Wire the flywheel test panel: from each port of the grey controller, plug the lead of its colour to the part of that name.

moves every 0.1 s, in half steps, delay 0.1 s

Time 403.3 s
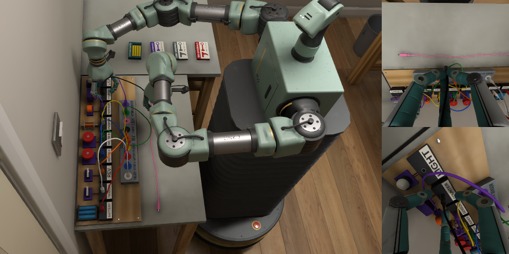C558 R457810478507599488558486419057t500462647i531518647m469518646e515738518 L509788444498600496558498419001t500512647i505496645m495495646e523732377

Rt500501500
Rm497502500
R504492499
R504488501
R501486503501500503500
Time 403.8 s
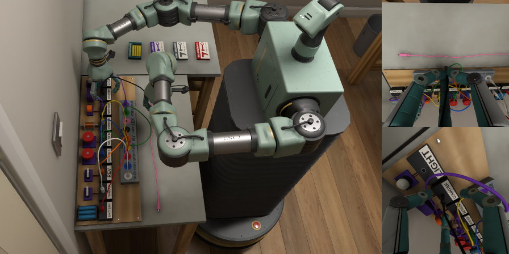C558 R457809478507599488558486419064t500463647i536521646m465520647e515737518 L509788444498600496558498419001t500512647i505496645m495495646e523732377

R501486504
R501484504
R503484503502500501500
R503484503
R501484503502500501500
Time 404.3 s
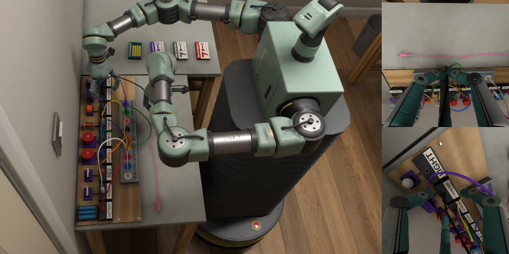C558 R457807479506599489558488419064t500463647i536521646m465520647e515736519 L509788444498600496558498419001t500512647i505496645m495495646e523732377

R501484504502500501500
R501484504
R501486504502500501500
R501486504
R501484504502500501500
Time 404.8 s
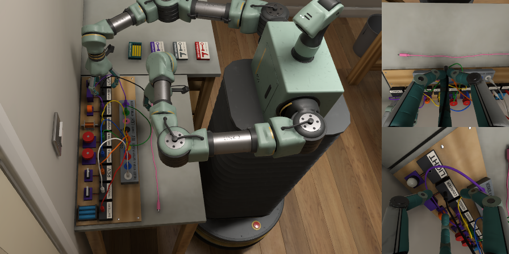C558 R456804480506599490558489419064t500463647i536521646m465520647e515734519 L509788444498600496558498419001t500512647i505496645m495495646e523732377

R503484503
R503484503502500501500
R503486503
R501484503501500503500
R501484503501500503500
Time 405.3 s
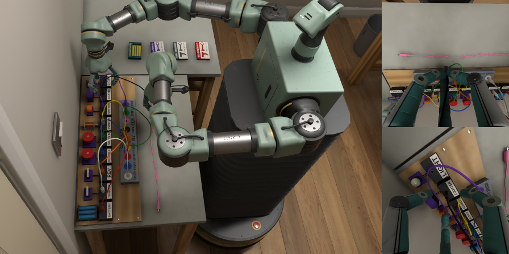C558 R456802481505599491558490419064t500463647i536521646m465520647e515732520 L509788444498600496558498419001t500512647i505496645m495495646e523732377

R501484503
R501484504502500501500
R501484504
R501484503502500501500
R501486503502500501500
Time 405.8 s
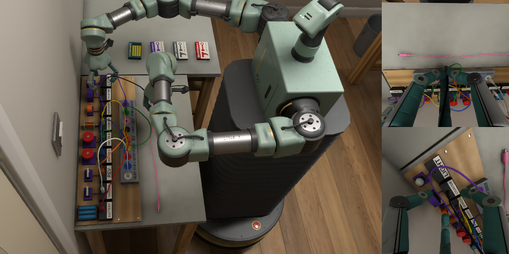C558 R455799483504600492558491419064t500463647i536521646m465520647e515730521 L509788444498600496558498419001t500512647i505496645m495495646e523732377

R501486503
R501486503502500501500
R501484503
R501484503503500503500
R501484504
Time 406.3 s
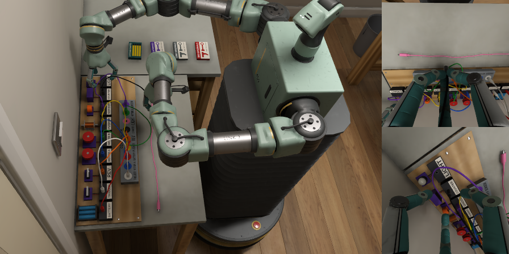C558 R454796483504600493558492419064t500463647i536521646m465520647e515728521 L509788444498600496558498419001t500512647i505496645m495495646e523732377

R503488503
R504492501
hold
hold
R503484499t500492500i503502500m496502500 L507498498
R504468499499500502500t500489500i506504500m493504500
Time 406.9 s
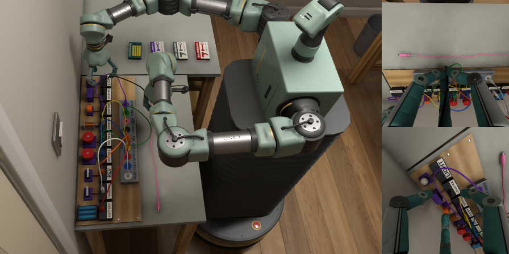C558 R454795484503600494558493419066t500461647i537521646m464521647e515727521 L509788444498600496558498419001t500512647i505496645m495495646e523732377

R504438499500500506500 L497500497500498500500
R507414498499500510500 L477502494
R505390498500500513500 L446508490
R505378498499500515500i501500500 L420512485
R509374499500502513500 L407518483
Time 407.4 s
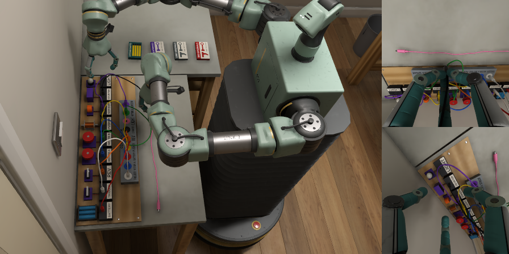C558 R454776484495600493558497419081t500452647i542524646m458524647e516717527 L501789443498600496559497419001t500512647i505496645m495495646e523732378

R519382500499504510500 L407522483502500501500
R541404503500510506500 L422524486t500488494i489507493m512509492
R564428505502516501500 L440526490t500487493i488508491m513510490
R592458510503522492500e521482543 L462522493t500486492i486509490m515511489
R611480510505528487500e522496546 L478516497t500490495i491506494m510508493
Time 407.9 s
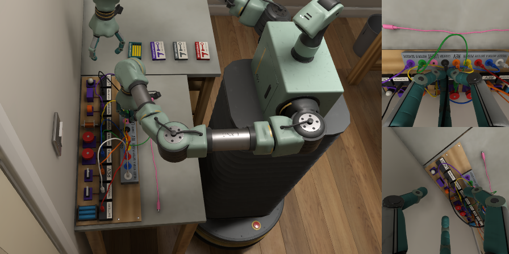C558 R464757485491599495551500414081t500452647i542524646m458524647e521706536 L484795441499600496559498419000t500512647i504496645m495495646e523733383

R623496512506530483500
R624508513506532483500
R621524512506530487500
R612542511505528491500
R602564510506524496500
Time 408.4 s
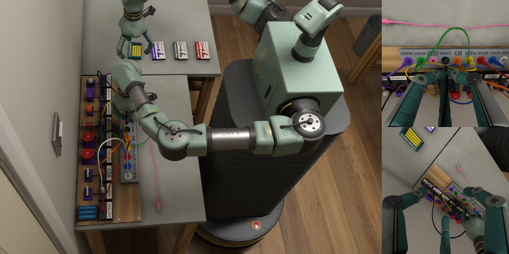C558 R490760488500600500530500405081t500452647i542524646m458524647e528709548 L483796440498600496559498419001t500512647i504496645m495495646e523734384

R592582510505522498500
R584594508504520499500
R578600508504520499500
R576602507504520501500
R572600506502518501500
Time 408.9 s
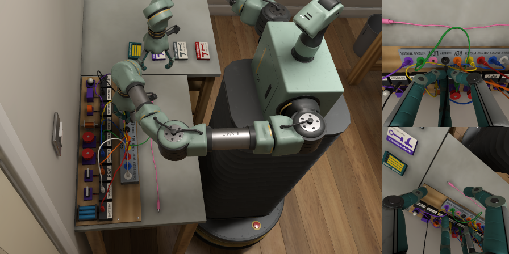C558 R510783491500600504512504401081t500452647i542524646m458524647e532723555 L483796440498600496559498419001t500512647i504496645m495495646e523734383

R562592504502514501500
R547578504502512501500
R529558502
R515538499
R507518498
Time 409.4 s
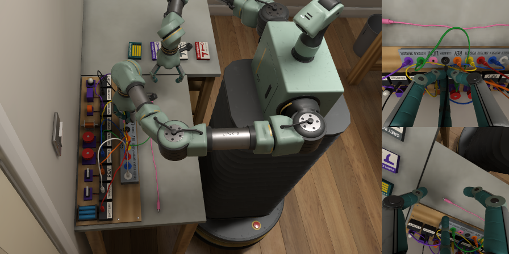C558 R518798492500600504506504400081t500452647i542524646m458524647e534734557 L483796440498600496559498419001t500512647i504496645m495495646e523734383

hold
hold
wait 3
R499498497 L503498497
hold
hold
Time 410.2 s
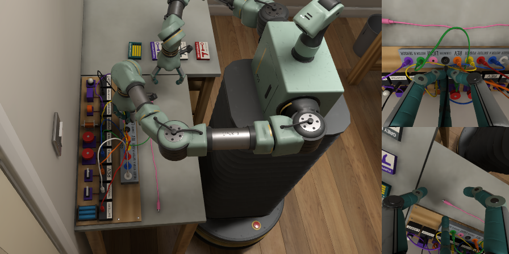C558 R518799492500600504506504400081t500452647i542524646m458524647e534734557 L483796440498600496559498419001t500512647i504496645m495495646e523734383

hold
R503496499t500510500i491495500m510495500
Rt500511500i494497503m507496503
Ri494497503m506496503
Ri493496502m507496502
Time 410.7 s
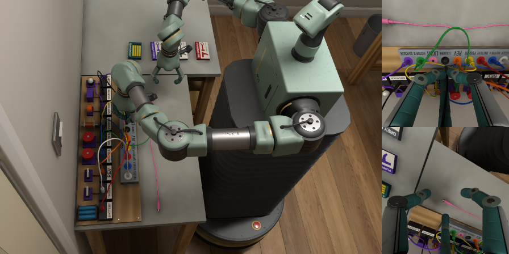C558 R517799492500600504506504400065t500462647i536521649m464521649e534734557 L483796440498600496559498419001t500512647i504496645m495495646e523734383

Ri490494500m510494500
Ri489494500m511494499
R503498499i490494499m511494499
Ri490494499m511494499
Ri489494498m510494498
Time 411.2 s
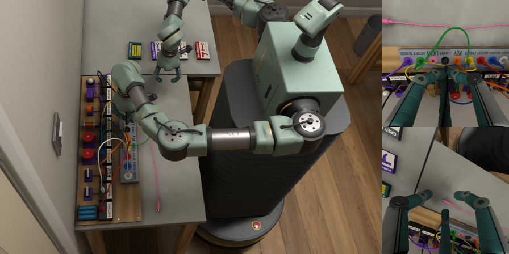C558 R517799492500600504506504400042t500463647i522513649m479512649e534734557 L483796440498600496559498419001t500512647i504496645m495495646e523734383

Ri491495498m508495498
hold
hold
hold
L506502500499502502500
L510508501499502504500
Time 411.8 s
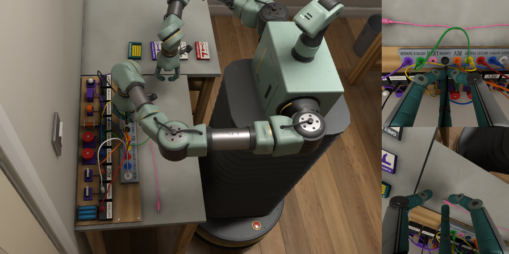C558 R517799492500600504506504400030t500463647i513508647m487508647e534734557 L483796440498600496559498419001t500512647i504496645m495495646e523734383

L511520499498502506500
L509528499
L505530498
L501528498
L496516499
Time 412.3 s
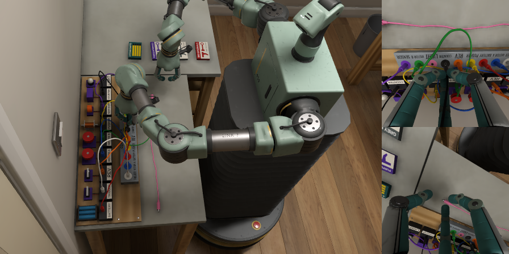C558 R517799492500600504506504400029t500463647i513508647m487508647e534734557 L484802441496600495558499419001t500512647i504496645m495495646e524738383

L494508498
L496504499
L499506497
L503508499
L503508497
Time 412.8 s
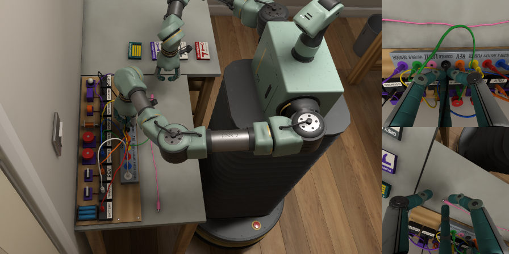C558 R517799492500600504506504400029t500463647i513508647m487508647e534734557 L483805441496600495558499419001t500512647i504496645m495495646e524740384

L503512499
L503514497
L503518499
L503522497t500488494i490507493m512509492
L503526497t500487493i488508492m513510491
